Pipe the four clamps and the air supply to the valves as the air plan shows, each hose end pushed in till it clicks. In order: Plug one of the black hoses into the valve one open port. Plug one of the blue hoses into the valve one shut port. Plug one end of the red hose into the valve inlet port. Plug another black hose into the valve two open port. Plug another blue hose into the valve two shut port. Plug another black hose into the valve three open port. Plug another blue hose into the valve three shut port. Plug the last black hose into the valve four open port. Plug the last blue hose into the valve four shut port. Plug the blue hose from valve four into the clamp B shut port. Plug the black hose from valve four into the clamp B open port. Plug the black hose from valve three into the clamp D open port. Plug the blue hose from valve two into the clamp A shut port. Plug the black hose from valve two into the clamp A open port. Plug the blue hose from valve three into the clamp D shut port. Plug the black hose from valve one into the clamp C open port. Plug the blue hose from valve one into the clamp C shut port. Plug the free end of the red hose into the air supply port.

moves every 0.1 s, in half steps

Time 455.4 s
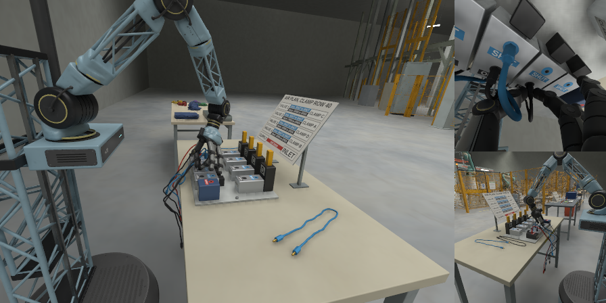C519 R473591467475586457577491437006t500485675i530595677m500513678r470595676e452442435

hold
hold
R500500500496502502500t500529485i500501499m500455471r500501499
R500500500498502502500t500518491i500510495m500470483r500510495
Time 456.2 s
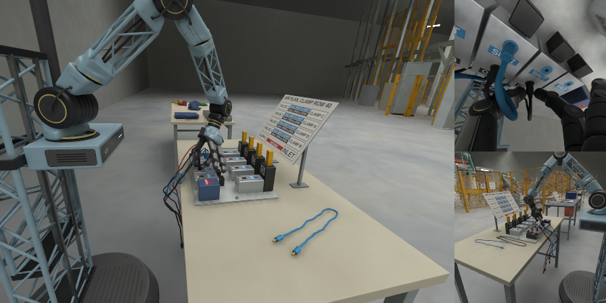C519 R473590467472587458576494436018t500479675i530617663m500520677r470619661e452441433

R507462514t500492501i500505496m500505501r500505496e488488503
R511446521496500498500t500494501m500501500e480480505
R510428535496498496500t500496501i500505496m500499500e469472516
R505416550494496496500i500505496e463468524
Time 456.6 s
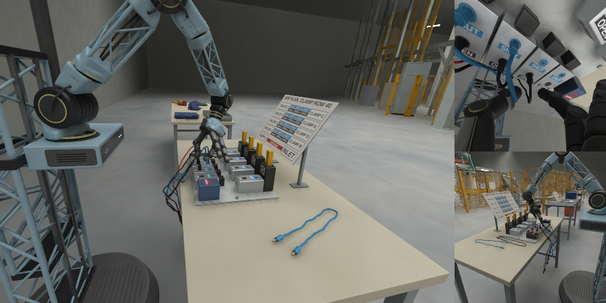C519 R475579472474586457577492436030t500471676i530621660m500525678r470624657e447437434

R498404562t500499500e460468529
R488402567496498498500t500502500i500502498e460468529
R480406567496498498500t500503499i500502498e460470529
R474414564t500504499e465476524
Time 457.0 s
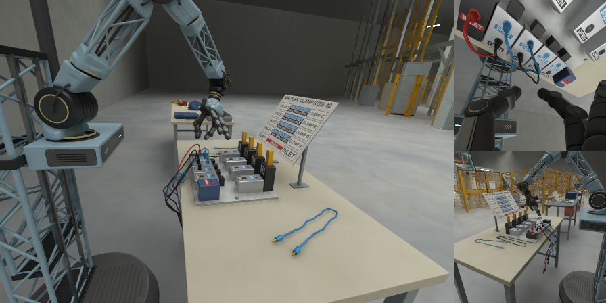C519 R473558485477586454578488438029t500472676i530622659m500524678r470624657e438429440

R477436550500502504500i500503497
R486458531502504506500
R493480514502502504500t500501500
hold
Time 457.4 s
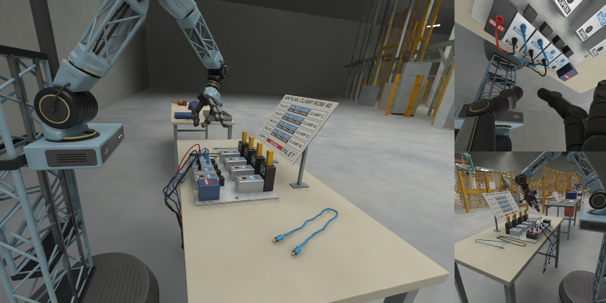C519 R469548493475586455577490437027t500474676i530622659m500524678r470624657e434427442

R500500500
Ri500504496
hold
hold
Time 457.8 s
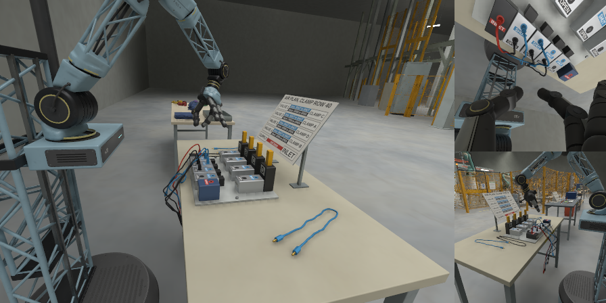C519 R469548493475586455577490437026t500474676i530622659m500524678r470624657e434427442

hold
hold
hold
hold
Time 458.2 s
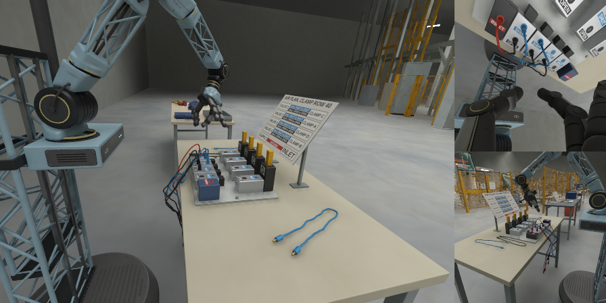C519 R469548493475586455577490437026t500474676i530622659m500524678r470624657e434427442

hold
hold
hold
hold
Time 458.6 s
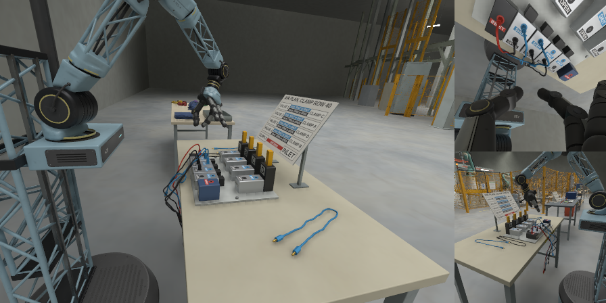C519 R469548493475586455577490437026t500474676i530622659m500524678r470624657e434427442

hold
hold
Rt500492504m500508503
Rt500471507m500528506
Rt500451505m500550504
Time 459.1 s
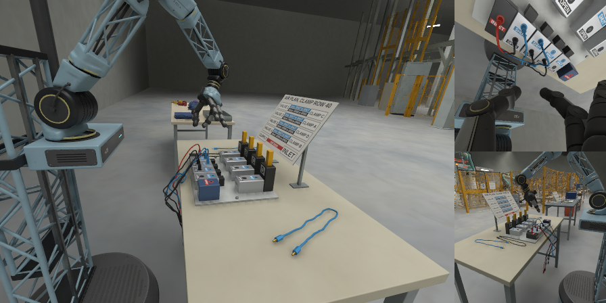C519 R469548493475586455577490437046t500465680i530622659m500534682r470624657e434427442

Rt500446498m500555497
Rt500461495m500539494
Rt500477494m500519494
Rt500486495
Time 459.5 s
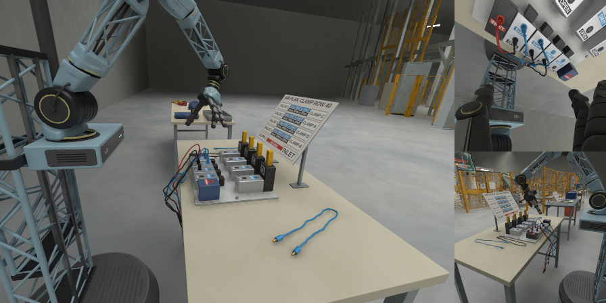C519 R469548493475586455577490437151t500414679i530622659m500589679r470624657e434427442

Rt500493497m500502499
R500500502t500498499i500502498m500499500
R501504510506494504500t500504499m500495500
R504510524515486509500t500507499m500492500
